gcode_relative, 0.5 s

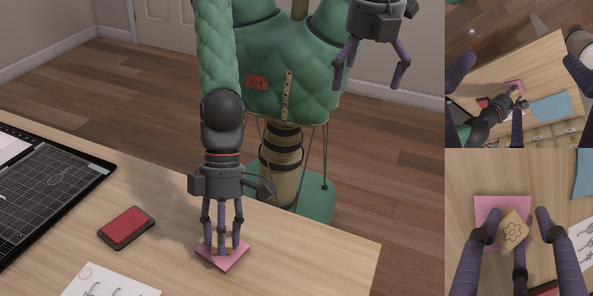R 747 132 37, 45 22 -87, 78 38 50, 46. L 503 280 291, 0 0 -100, 0 100 0, 102. Camera 1169 355 628, -70 -37 -61, -46 89 0

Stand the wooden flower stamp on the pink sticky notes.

T1 G91 G1 X0.7 Y-0.7 Z3.7 A0.0 B0.0 C0.0 S78.5
